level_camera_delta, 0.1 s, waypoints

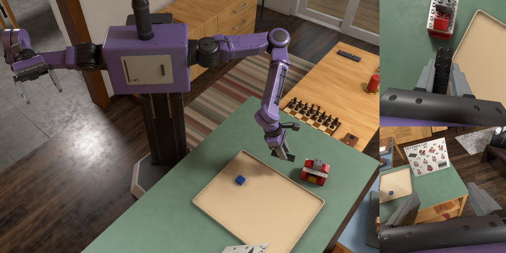R -508 726 815, 48 48 -73, -81 -7 -58, 94. L 336 1133 851, 42 89 -19, -41 0 -91, 31. Camera 2033, -4 74 67, 100 5 0

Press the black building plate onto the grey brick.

R501500499500500500500 L575471480500498500486
